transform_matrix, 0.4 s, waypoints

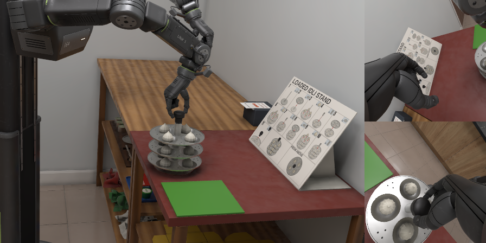R 510 -33 191, 20 17 -97, -73 -64 -26, 21, tips 12 16 104, 13 63 105, 5 36 61, -9 34 54, -18 33 49. L 513 191 350, 0 0 -100, -97 26 0, 25, tips 12 -13 104, 13 -65 105, 5 -37 62, -8 -34 56, -18 -33 50. Base. Camera 869 -1511 703, -21 92 -33, 96 26 9
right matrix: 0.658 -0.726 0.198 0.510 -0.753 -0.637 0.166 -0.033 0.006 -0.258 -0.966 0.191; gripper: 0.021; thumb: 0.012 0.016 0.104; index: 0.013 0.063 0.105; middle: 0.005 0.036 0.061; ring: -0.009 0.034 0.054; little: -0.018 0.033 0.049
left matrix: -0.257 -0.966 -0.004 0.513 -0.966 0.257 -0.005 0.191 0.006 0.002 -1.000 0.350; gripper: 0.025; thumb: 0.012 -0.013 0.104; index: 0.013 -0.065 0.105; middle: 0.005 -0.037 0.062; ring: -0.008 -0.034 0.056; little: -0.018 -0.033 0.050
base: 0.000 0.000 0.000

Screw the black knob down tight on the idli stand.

right matrix: 0.093 -0.960 0.264 0.509 -0.996 -0.092 0.014 -0.032 0.011 -0.264 -0.964 0.189; gripper: 0.005; thumb: 0.015 0.033 0.101; index: 0.015 0.046 0.102; middle: 0.005 0.036 0.057; ring: -0.009 0.034 0.051; little: -0.018 0.033 0.046
left matrix: -0.257 -0.966 -0.004 0.513 -0.966 0.257 -0.004 0.191 0.004 0.002 -1.000 0.350; ring: -0.008 -0.034 0.055; little: -0.017 -0.033 0.050
